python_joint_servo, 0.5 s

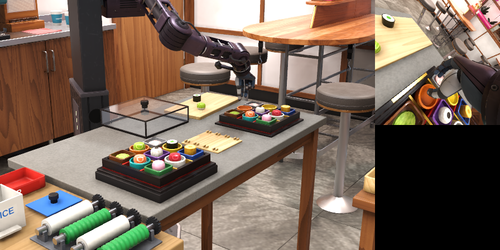R joints 4 59 -25 90 85 -45 -49, 410 -313 85, 0 -1 -100, 69 73 -1, 37, tips 13 14 104, 20 64 105, 5 65 105, -8 34 56, -18 34 49. Torso joints 831. Base. Camera -462 -1998 607, 34 88 -32, 93 -36 -1
arm.servo_j([0.074, 1.026, -0.429, 1.571, 1.478, -0.783, -0.847])
arm.gripper.move(0.037)
arm.move_thumb(0.013, 0.014, 0.104)
arm.move_index(0.020, 0.064, 0.105)
arm.move_middle(0.005, 0.065, 0.105)
arm.move_ring(-0.008, 0.034, 0.056)
arm.move_little(-0.018, 0.034, 0.049)
torso.move(0.831)
base.move(0.000, 0.000, 0.000)

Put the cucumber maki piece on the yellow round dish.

arm.servo_j([-0.025, 0.911, -0.528, 1.984, 0.923, -0.810, -0.304])
arm.gripper.move(0.038)
arm.move_thumb(0.013, 0.015, 0.104)
arm.move_ring(-0.008, 0.034, 0.055)
arm.move_little(-0.018, 0.033, 0.050)
